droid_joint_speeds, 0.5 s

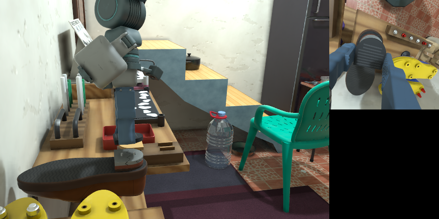R joints 47 53 92 21 44 -46, 462 -374 139, 10 26 -96, 29 92 28, 57. Torso joints 267. Camera 675 106 378, -50 -80 -33, -85 53 1

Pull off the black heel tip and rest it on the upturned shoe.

[-0.10, 0.05, -0.14, -0.17, -0.03, 0.28, 0.47, 0.000]
